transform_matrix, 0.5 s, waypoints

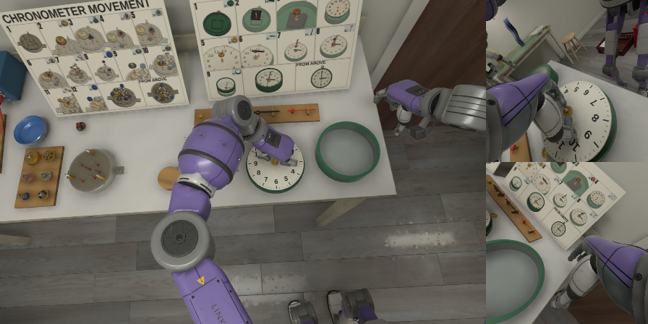R 561 -199 103, 0 0 -100, 99 13 0, 56, tips 15 -2 125, 15 95 125, 6 44 74, -10 40 66. L 542 89 27, 1 -1 -100, 53 85 0, 15, tips 17 -26 106, 17 -66 108, 6 -45 65, -10 -43 58. Base. Camera 300 179 777, 33 0 -94, -24 -97 -8
right matrix: -0.132 0.991 -0.003 0.561 0.991 0.132 0.001 -0.199 0.002 -0.002 -1.000 0.103; gripper: 0.056; thumb: 0.015 -0.002 0.125; index: 0.015 0.095 0.125; middle: 0.006 0.044 0.074; ring: -0.010 0.040 0.066
left matrix: -0.849 0.529 0.010 0.542 0.529 0.849 -0.009 0.089 -0.013 -0.002 -1.000 0.027; gripper: 0.015; thumb: 0.017 -0.026 0.106; index: 0.017 -0.066 0.108; middle: 0.006 -0.045 0.065; ring: -0.010 -0.043 0.058
base: 0.000 0.000 0.000

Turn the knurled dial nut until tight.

right matrix: -0.132 0.991 -0.003 0.561 0.991 0.132 0.001 -0.199 0.002 -0.002 -1.000 0.102; index: 0.015 0.096 0.125
left matrix: -0.960 0.280 0.009 0.542 0.280 0.960 0.001 0.090 -0.009 0.003 -1.000 0.028; gripper: 0.016; thumb: 0.017 -0.025 0.106; index: 0.017 -0.069 0.108; middle: 0.006 -0.044 0.074; ring: -0.010 -0.040 0.065
